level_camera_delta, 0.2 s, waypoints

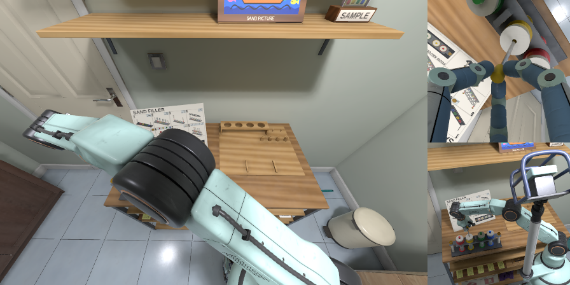R -325 479 291, 19 96 21, -93 24 -27, 13, tips 0 -15 146, 12 7 147, -12 7 147. Base. Head 0 50. Camera 768, 0 76 64, 100 0 0

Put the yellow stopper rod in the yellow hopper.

R500503499500500500487t500503499i494497497m505496497 B500500500 E499500
